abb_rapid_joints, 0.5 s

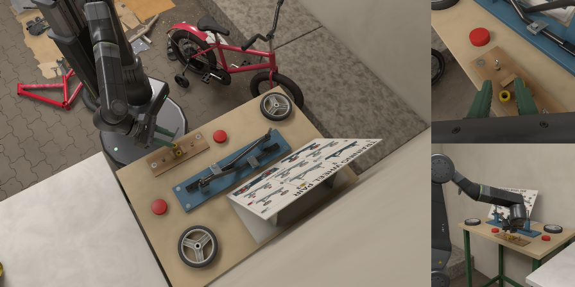R joints 57 14 91 56 69 86, 406 -279 71, 76 25 -60, 32 -95 0, 30. Torso joints 242. Camera 688 -628 964, -13 40 -91, 93 36 3
MoveAbsJ [56.7,14.2,91.2,55.9,69.0,86.0], vmax, fine, tool0;
g_MoveTo 29.8;
Set_torso [242.4];

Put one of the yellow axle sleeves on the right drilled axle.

MoveAbsJ [55.9,16.4,93.4,57.2,66.0,82.7], vmax, fine, tool0;
